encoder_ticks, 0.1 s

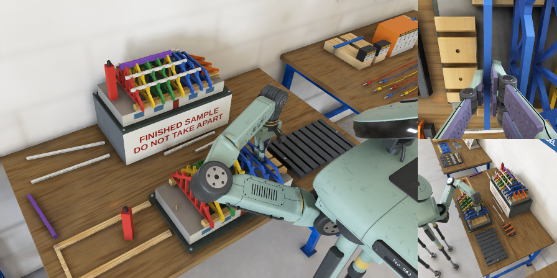R joints -60 104 67 129 64 99 107, 556 -46 135, -1 0 -100, 1 100 0, 7. Torso joints 615. Base. Camera -60 701 1062, 57 -46 -68, -58 -81 7
1363,3231,2809,3513,2776,3169,3264,7,615,0,0,2048

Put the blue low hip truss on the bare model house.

1360,3228,2809,3519,2782,3165,3263,0,615,0,0,2048
